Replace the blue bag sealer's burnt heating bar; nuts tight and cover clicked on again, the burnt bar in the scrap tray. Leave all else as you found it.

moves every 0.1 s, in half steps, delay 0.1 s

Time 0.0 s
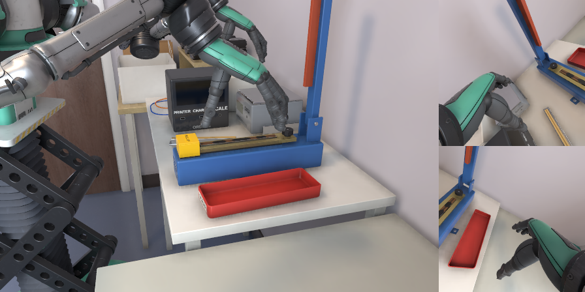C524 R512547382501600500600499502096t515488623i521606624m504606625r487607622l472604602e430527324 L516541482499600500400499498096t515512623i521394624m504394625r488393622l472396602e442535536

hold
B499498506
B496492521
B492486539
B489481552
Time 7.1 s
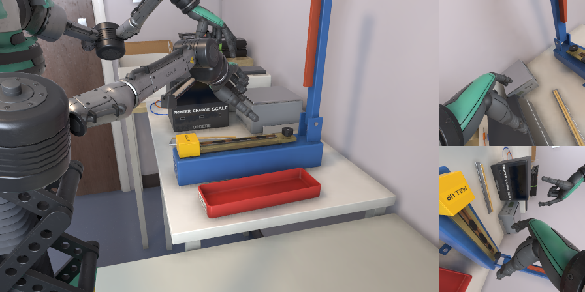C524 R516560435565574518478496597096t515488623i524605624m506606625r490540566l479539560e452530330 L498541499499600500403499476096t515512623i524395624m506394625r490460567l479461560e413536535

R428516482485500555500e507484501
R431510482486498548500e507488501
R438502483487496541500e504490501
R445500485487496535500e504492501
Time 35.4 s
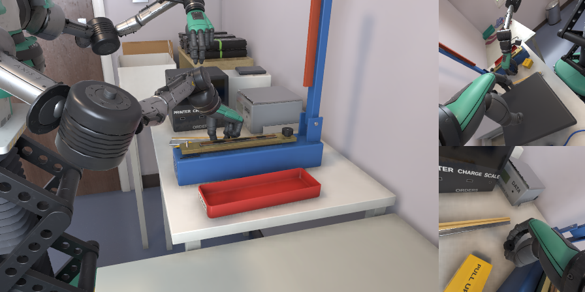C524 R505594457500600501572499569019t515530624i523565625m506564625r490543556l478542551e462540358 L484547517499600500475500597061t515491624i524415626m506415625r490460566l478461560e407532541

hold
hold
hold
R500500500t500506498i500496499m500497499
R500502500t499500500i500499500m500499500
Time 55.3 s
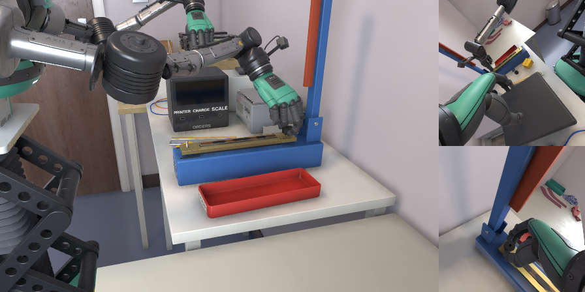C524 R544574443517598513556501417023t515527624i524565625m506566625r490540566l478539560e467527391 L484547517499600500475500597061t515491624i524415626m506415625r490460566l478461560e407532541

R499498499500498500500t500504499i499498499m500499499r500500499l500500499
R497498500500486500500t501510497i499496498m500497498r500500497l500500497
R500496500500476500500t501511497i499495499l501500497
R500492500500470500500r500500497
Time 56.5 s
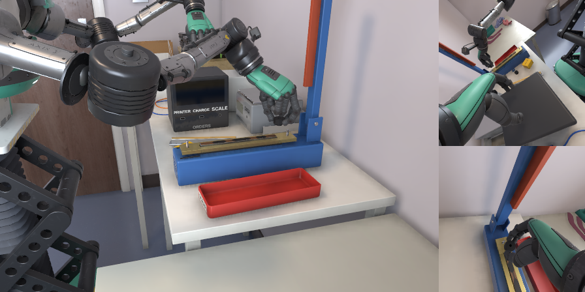C524 R536567442509598520593499463020t515529624i524564625m506565625r491540558l479540553e468529364 L484547517499600500475500597061t515491624i524415626m506415625r490460566l478461560e407532541

R463520551500436500500i499494498r499501499e494508483
R468532558500434500500l500501499e496510496
R471536558500432500500
R473550550500432500500i499494499r500502499
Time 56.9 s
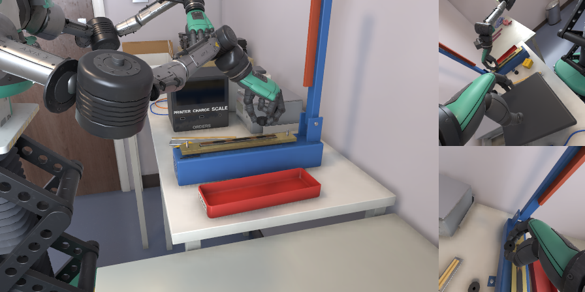C524 R529571451500598521600499504020t515529624i524564625m506565625r490541557l478541551e467530362 L484546517499600500475500597061t515491624i524415626m506415625r490460566l478461560e407532541

R479558544503434500500
R482558538503438500500
R483552534500444500500
R487540527500458500500
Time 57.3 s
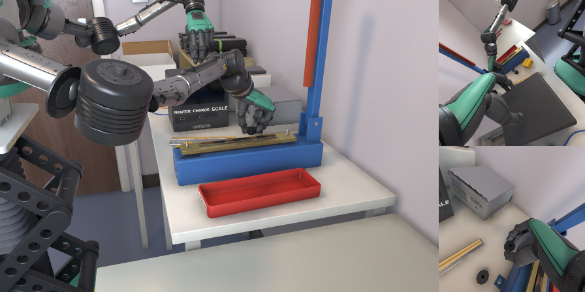C524 R523582461490598519586499550020t515529624i524564625m506565625r490543556l478542551e466534364 L484546517499600500475500597061t515491624i524415626m506415625r490460566l478461560e407532541

R493528518503472500500
R496514510503484500500
hold
hold
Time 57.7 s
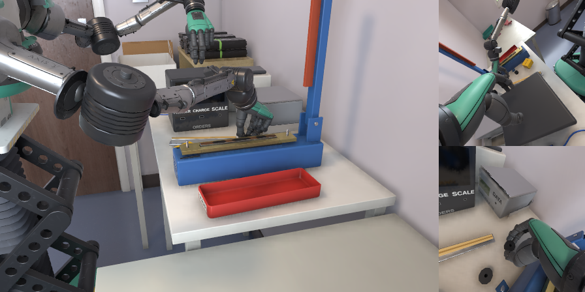C524 R521589465486598516572499569020t515529624i524564625m506565625r490543556l478542551e466536369 L484547517499600500475500597061t515491624i524415626m506415625r490460566l478461560e407532541

hold
R499512499
R499522499
R500526500e500502506
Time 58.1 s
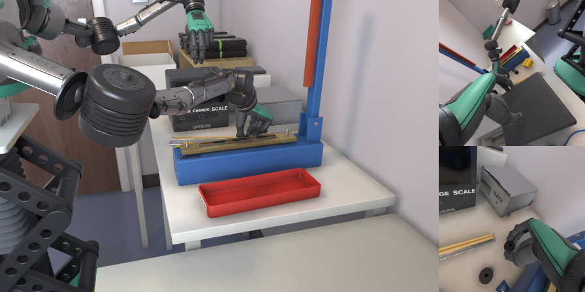C524 R521591465486598516572499569020t515529624i524564625m506565625r490543556l478542551e466536369 L484546517499600500475500597061t515491624i524415626m506415625r490460566l478461560e407532541

R500522500e501500504
R500514500499500499500e500502503
hold
hold
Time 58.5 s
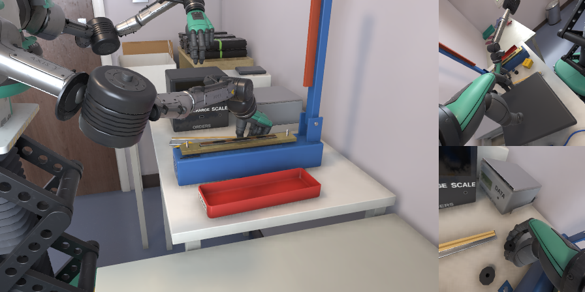C524 R521594465486598516572499569020t515529624i524564625m506565625r490543556l478542551e465537370 L484547517499600500475500597061t515491624i524415626m506415625r490460566l478461560e407532541

hold
Rt501506498i500497499m500497499
R499502499t499500500i500499500m500499500
Rt500499500i500501500m500501500
R500500500t500499500i500502500m500502500
Rt500498500i500503500m500503500
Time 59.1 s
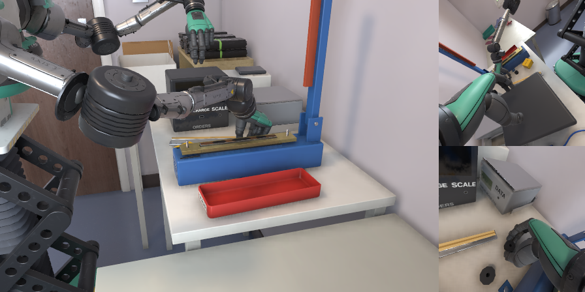C524 R521595465486598516572499569023t515527624i524565625m507566625r490543556l478542551e465537370 L484546517499600500475500597061t515491624i524415626m506415625r490460566l478461560e407532541

R500494500t500497500i500503500m500503500
R500478497t500495500i500505500m500505500r500499504l500498503
R501462496500498500500m500503500l500499503
R500450486500492500500t500498500r500498507l501498506
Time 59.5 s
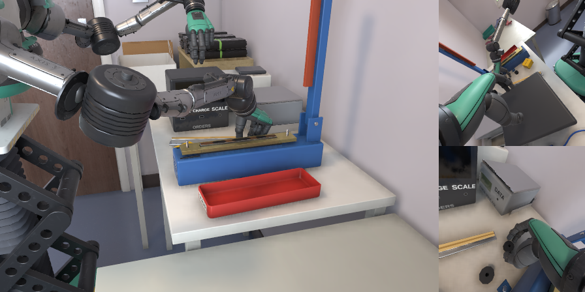C524 R521591465486598515572499570032t515523624i524570625m507571625r490542559l478541553e466536368 L484547517499600500475500597061t515491624i524415626m506415625r490460566l478461560e407532541

R500442475500486497500l500499504 L500500497
R501430459499478496500r500501503l500500503 L507500479
R500422446499472496500r500500502l500500502 L514500458
R502426429497468494500r500500502 L524500436
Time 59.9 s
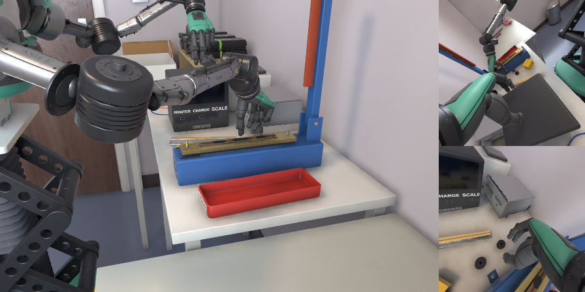C524 R521576456487598513560498580033t515522624i524571625m507571625r490542563l478540557e467531360 L486547513499600500475500597061t515491624i524415626m506415625r490460566l478461560e408533540

R502442415497466494500r500499503 L531502421
R502466404500466494500r500499501l501500501 L533504409
R501486397500466494500r500499501e480488435 L535504405
R501496394497468494500 L536502404
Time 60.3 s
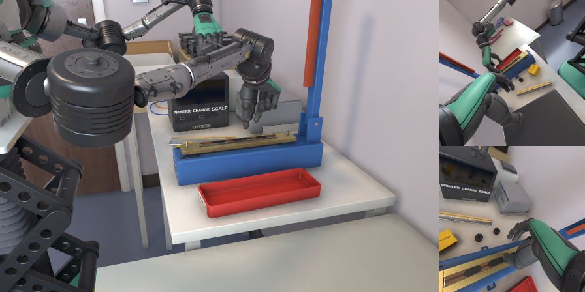C524 R521568437490599508539496592033t515522624i524571625m507571625r490540566l479540559e463527347 L492547494499600500475500597061t515491624i524415626m506415625r490460566l478461560e417535533

R502498393497468494500l500499501 L535502405
R499500393499468496500 L535506405
R501498391499468496500 L536508406
R501498391497468494500 L535524411
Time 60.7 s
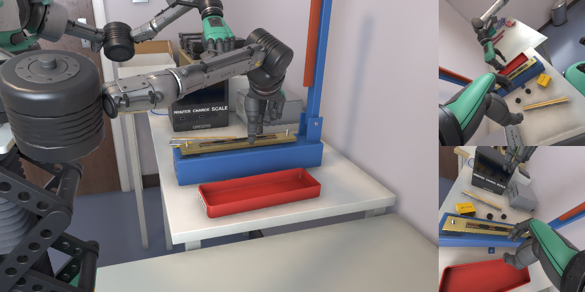C524 R521568413494600505516496599033t515522624i524571625m507571625r490540566l479539560e458526336 L500549473499600500475499597061t515491624i524415626m506415625r490460566l478461560e426535523

R501494394497470494500 L532540416
R501492394497470494500 L529550419
R502492395499470496500e486482475 L528554421
R501494402497470497500 L529554419
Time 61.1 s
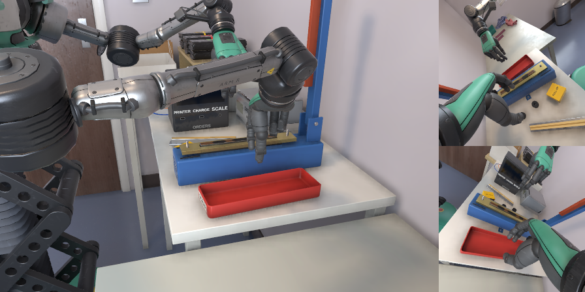C524 R521566393498600503496497600033t515522624i524571625m507571625r490540566l479539560e454525330 L505557457499600500475499597062t515491624i524415626m506415625r490460566l478461560e430536514

R501494411497474497500 L531552421
R501496431499480496500 L528550426
R500496452497486497500 L524544436
R498496476499492499500 L518532453499500499500
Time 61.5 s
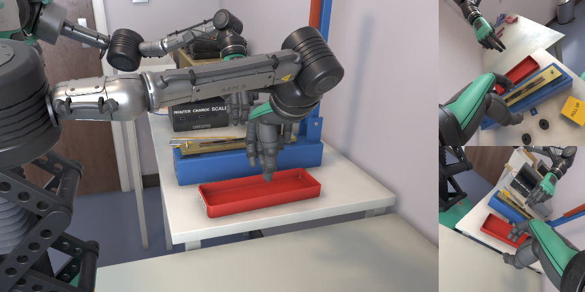C524 R521565376500600501479499598033t515522624i524571625m507571625r490540566l479539560e452522326 L511568440499600500475499597062t515491624i524415626m506415625r490460566l478461560e435538502

L513522467
L506512483
hold
hold
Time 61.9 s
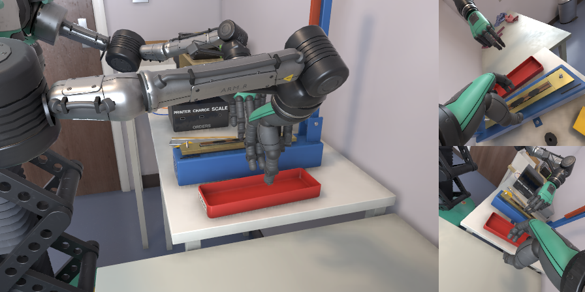C524 R521565374501600501477499597033t515522624i524571625m507571625r490540566l479539560e451521326 L513572434499600500475500597062t515491624i524415626m506415625r490460566l478461560e437538495

hold
R500500500
hold
hold
L501498501
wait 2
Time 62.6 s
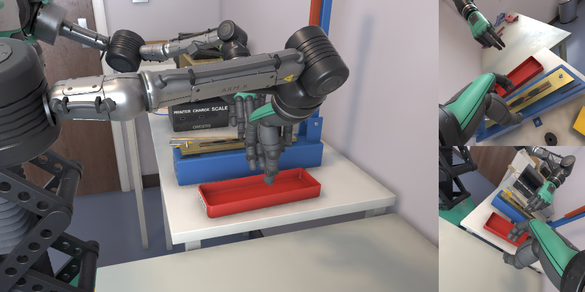C524 R521565374501600501477499597033t515522624i524571625m507571625r490540566l479539560e451522326 L513572434499600500475500597062t515491624i524415626m506415625r490460566l478461560e437538495

hold
L497510500t500495500i500504500m500505500
L497522500
L499528501t500495500i500504500m500505500
L500528500t500496500i500505500m500505500
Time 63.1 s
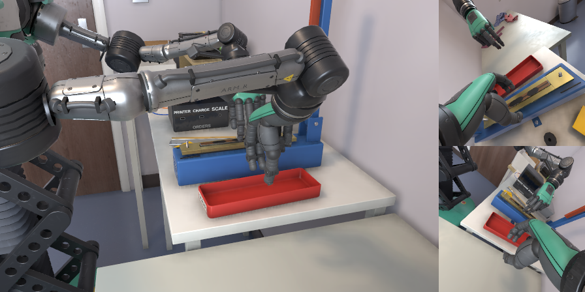C524 R521565374501600501477499597033t515522624i524571625m507571625r490540566l479539560e451522326 L513575435499600500475500597054t515488624i524418626m506419625r490460566l478461560e436539495

L499526499t500496500i500505500m500505500e497504503
L497520500t500496500i500505500m500505500
L499510501t500496500i500506500m500505500
Lt500496500i500506500m501500500
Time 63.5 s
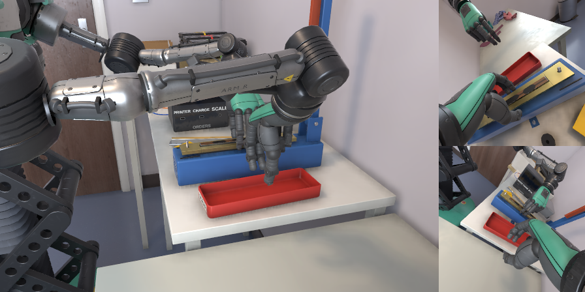C524 R521565374501600501477499597033t515522624i524571625m507571625r490540566l479539560e451522326 L513580434499600500475500597045t515484624i524423626m506424625r490460566l478461560e436540495

Lt500496500i500506500
Lt500496500i500501500m500499500
Lt499496500
Lt499496500
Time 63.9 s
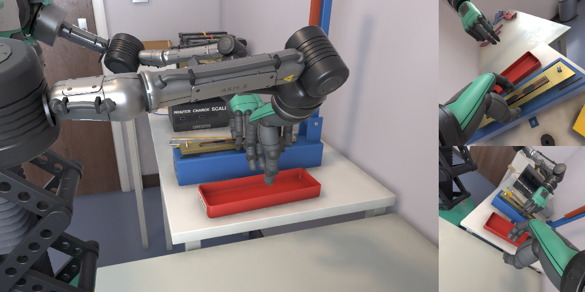C524 R521565374501600501477499597033t515522624i524571625m507571625r490540566l479539560e451522326 L513580434499600500475500597039t516479624i524427626m507424625r490460566l478461560e435540495

Lt500491498i499509498m500506498r500500499l501500499
Lt502480495i499515497m500511497r500500497l501500497
Lt503471490i498520495m500516495
Lm499514496r500500497l501500497
Lt503470490i498519495m499514496r500500497l501500497
hold
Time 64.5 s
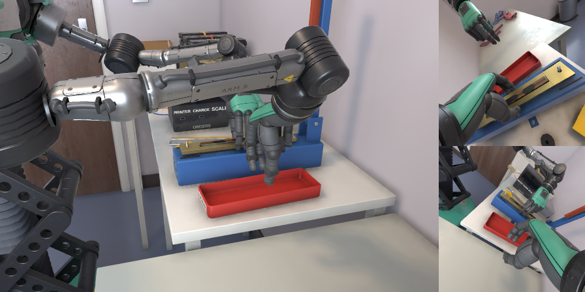C524 R521565374501600501477499597033t515522624i524571625m507571625r490540566l479539560e451522326 L513580434499600500475500597034t515476624i524427626m506427625r490460563l479461556e435540495

L500496500r500500497l500500498
Rt501505500i499497500m500498500r500500499l500500499 L500480500r500499497l500500498
Rt500501500i500499500m500499500r500501500l500501500 L499460501
Rt500505499i499497499m500498499r500501499l500500499 L499450504r500499497l500499498
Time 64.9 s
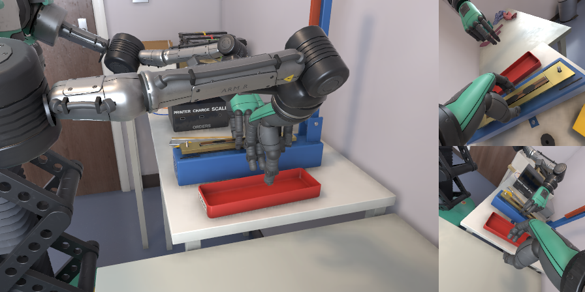C524 R521565374501600501477499597032t515523624i524570625m507571625r490540566l479539560e451522326 L513579434499600500475500597034t515476624i524428626m506427625r490460560l479461554e436540495

Rt500499500i500501500m500500501r500500501l500500501 L496450513
Ri500501500 L487452535
Rm500501501 L478454557r500499499l500499499
L471452575
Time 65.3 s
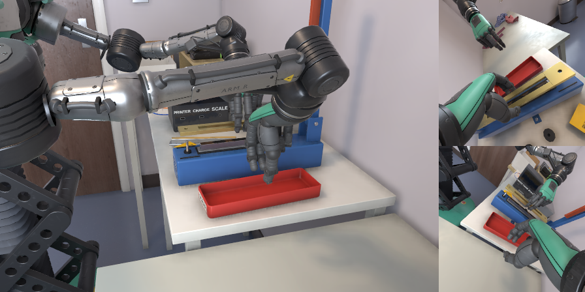C524 R521565374501600501477499597029t515525624i523569625m507570626r490540566l478539560e451522326 L512569438500600500475500597034t515476624i524428626m506427625r490459557l478460552e436537499

Rt500499500 L466448585
L467448588r500499499l500499499
R499498504 L467448588
R496500521 L467448591501502501500
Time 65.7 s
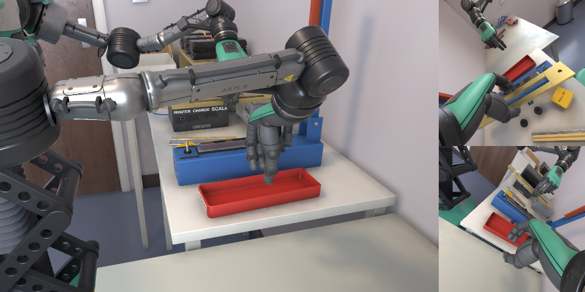C524 R521565374501600501477499597031t515524624i524570625m507570626r490540567l478539560e451522326 L506559456500600500475500597034t515476624i524428626m506427625r490458557l478459551e431537512

R495502542 L465452592
R490504564 L465466595
R488506584 L464482599
R486506593e520506525 L462490601e455494554
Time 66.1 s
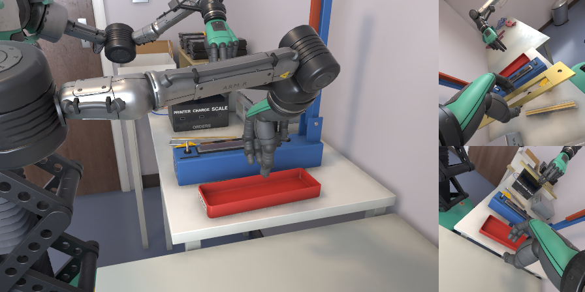C524 R520566385501600501477499597031t515524624i524570625m507570626r490540567l478539560e454524329 L498549478500600500476500597034t515476624i524428626m506427625r490458556l478458551e422536527

R486506599 L462490601
R485504600 L462490601
R485506598500500500500 L464490599500500500500
R485506598 L465490595
